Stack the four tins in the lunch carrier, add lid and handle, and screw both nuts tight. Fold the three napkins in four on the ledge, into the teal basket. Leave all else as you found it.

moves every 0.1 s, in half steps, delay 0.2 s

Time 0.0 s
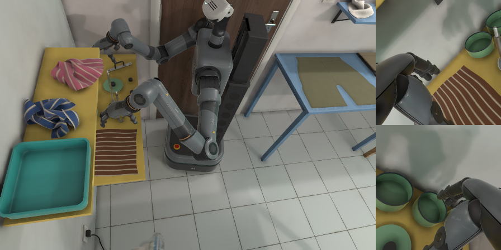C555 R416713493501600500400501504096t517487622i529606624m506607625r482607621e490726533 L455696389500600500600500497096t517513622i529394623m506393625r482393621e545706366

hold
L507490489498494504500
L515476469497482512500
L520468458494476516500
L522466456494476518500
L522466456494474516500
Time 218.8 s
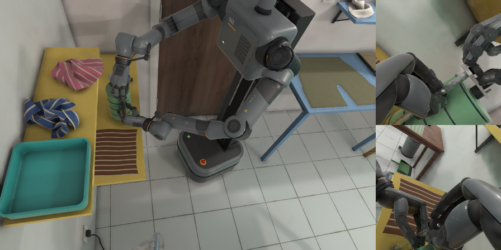C555 R454695422499600496475496403017t517526623i525559625m506561624r487541566e499672524 L453716424453499588588501547000t517459622i524448623m506448622r487446620e572675376

R500498500500518500500r500500497
R500498500500518500500r500500497
R500500500500520500500r500500497
R500500500500520500500
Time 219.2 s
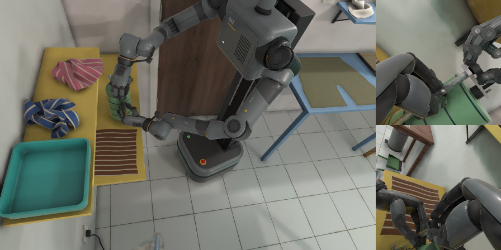C555 R454695422498600496462496407015t516528623i525558625m506561624r487541562e500674524 L453716424453499588588501547000t517459622i524448623m506448622r487446620e572675376

R502498502500518500500r500501497
R500498502500516500500
R500500500500510502500
R502500500500504502500r500501498
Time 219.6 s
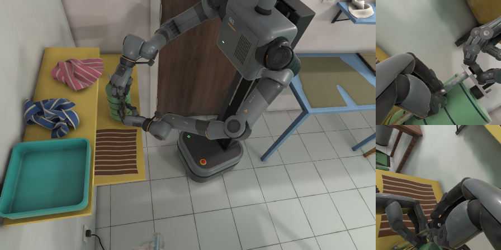C555 R454695422498600496450496414015t516528623i525558625m506561624r487541559e501675523 L453716425453499588588501547000t517459622i524448623m506448622r487446620e572675376

hold
hold
hold
R500498502500508500500
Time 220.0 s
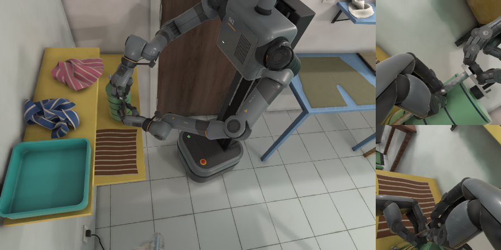C555 R454695422497600496447495415015t516528623i525558625m506562624r486542556e502676523 L453716424453499588588501547000t517459622i524448623m506448622r487446620e572675376

R500498502500514500500
R500498502500518500500t504520494r500501500
R500500500500518500500
R500500500500518500500
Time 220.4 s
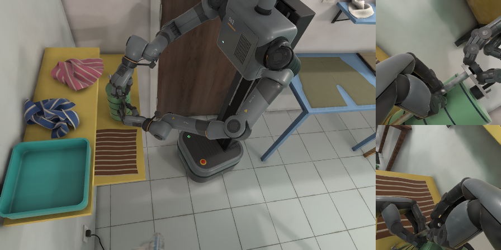C555 R454695422497600496440495420015t516528623i525558625m506561624r486543556e503677522 L453716425453499588588501547000t517459622i524448623m506448622r487446620e572675376

R502498502500518500500 Lt505477490i499514494m500500501r500505498
R502498502500518500500
R502500500500516500500
R502500500500510500500
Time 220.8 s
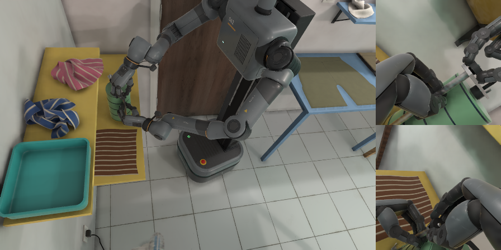C555 R454695422497600497431495428015t517528623i525558625m506561624r486543556e503678521 L453716425453499588588501547000t517459622i524448623m506448623r487446620e572675376

Rt503522493i499489496m500489495
Rt504525492i499488495m500488494
Rt504527490i499486494m500486493
Rt504528489i499485494
R500498500500508500500
R500498500500514500500
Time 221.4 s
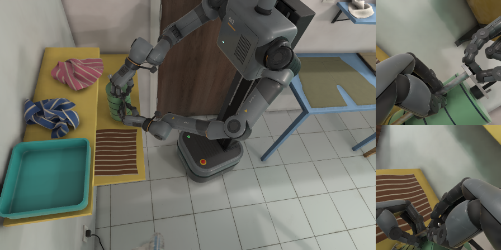C555 R454695422496600497427495432015t517529623i525558624m506561624r486543556e504678519 L453716424453499588588501547000t517459622i524448623m506448623r487446620e572675376

R500498502500516500500t504525491i499487495m500487494
R500498502500518500500t503519494i499490496m500489495
R502498502500518502500
R502498500500518502500
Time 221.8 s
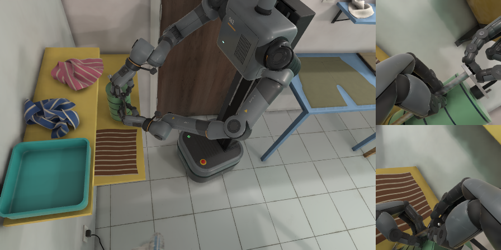C555 R454695422497600497420496440015t517529623i525559625m506561624r486543556e505679517 L453716424453499588588501547000t517459622i524448624m506448623r487446620e572675376

R502498500500518500500
R502498500500516500500t503522493i499488496m500488495
R502498500500510500500t503525491i499486495m500486494
Rt503528490i499485494m500485493
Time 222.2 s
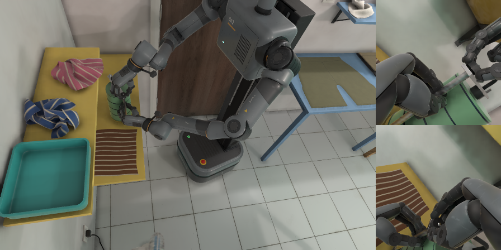C555 R454695422496600498413495451015t517529623i525559625m506562624r486543556e506680515 L453716425453499588588501547000t517459622i524448624m506448623r487446620e572675376

hold
hold
R502498500500510500500
R500498500500522500500
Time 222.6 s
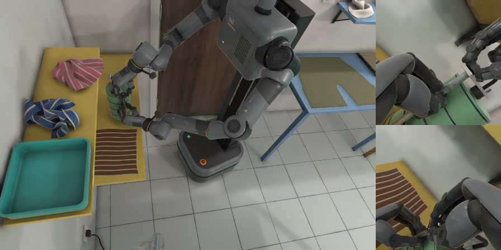C555 R454695422496600498412495454015t517529623i525559625m506562625r486543556e506680514 L453716424453499588588501547000t517459622i524448624m506448623r487446620e572675376

R500498500500528500500
R502498502500530500500
R502498502500528500500t504521493i499489495m500488494
R502498500500528500500t504522493i499488496m500487494e498496478
